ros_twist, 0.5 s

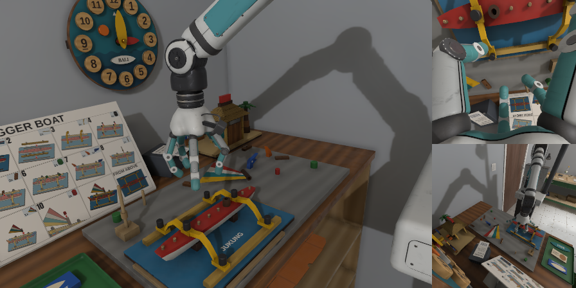R 578 168 148, 0 0 -100, 89 45 0, 72, tips 0 -51 147, 113 -37 129, 24 33 147, -24 32 147, -110 -36 132. Base. Camera 119 589 432, 64 -69 -35, -75 -66 -6

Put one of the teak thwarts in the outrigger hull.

twist: {linear: {x: 0.108, y: -0.073, z: -0.001}, angular: {x: -0.01, y: 0.00, z: 1.24}}
gripper: {position: 0.039}
thumb: {thumb_x: 0.000, thumb_y: 0.034, thumb_z: 0.000}
index: {index_x: 0.000, index_y: 0.000, index_z: 0.000}
middle: {middle_x: -0.012, middle_y: -0.017, middle_z: 0.000}
ring: {ring_x: 0.012, ring_y: -0.016, ring_z: 0.000}
little: {little_x: 0.000, little_y: 0.000, little_z: 0.000}
cmd_vel: {linear: {x: 0.000, y: 0.000}, angular: {z: 0.000}}
